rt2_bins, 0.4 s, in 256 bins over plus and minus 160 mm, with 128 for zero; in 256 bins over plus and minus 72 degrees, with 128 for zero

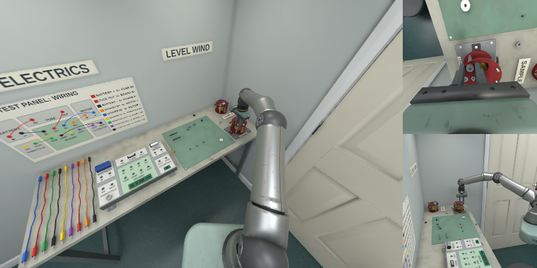R 736 -79 99, 0 0 -100, 84 54 0, 23. Head 2 45. Camera 13 153 719, 70 3 -71, 4 -100 0

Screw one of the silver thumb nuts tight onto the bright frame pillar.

0 128 128 128 128 128 108 247 128 128
